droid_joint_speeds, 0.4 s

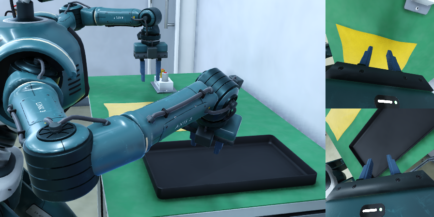R joints 72 82 -66 117 118 -67 -25, 400 -252 120, 16 62 -77, 85 -48 -22, 40. L joints 116 76 -109 113 -82 93 -55, 394 366 100, 1 1 -100, 100 -2 1, 40. Torso joints 297. Base. Camera 129 -1035 487, 21 92 -33, 98 -21 2

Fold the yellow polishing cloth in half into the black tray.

[0.82, -0.34, -0.86, 0.02, -0.04, -0.06, -0.16, 0.63, 0.00, 0.00, 0.00, 0.00, 0.00, 0.00, 0.00, 0.63, 0.002, 0.000, 0.000, 0.000]
